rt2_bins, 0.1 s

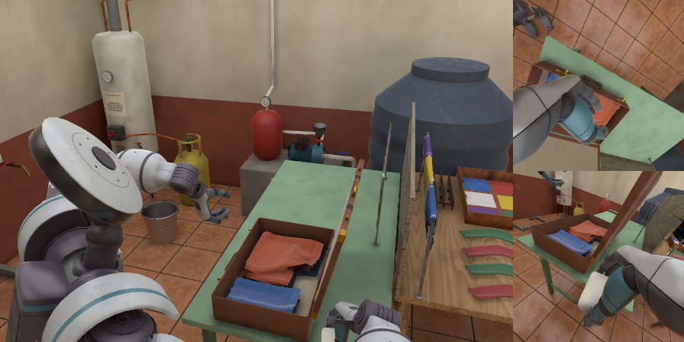R 603 -191 167, -20 20 -96, 64 77 3, 91, tips 21 -3 154, 30 109 155, 6 108 155. L 597 409 324, 93 20 -30, 29 6 95, 36, tips 21 -30 153, 29 -86 154, 6 -86 155. Base. Camera -22 -799 1114, 48 76 -44, 84 -54 -2

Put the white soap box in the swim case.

0 122 135 132 128 127 125 92 128 128 128 128 128 128 128 128 128 128 128 128 128 128 128 178 128 128 128 128 128 128 128 128 128 128 128 128
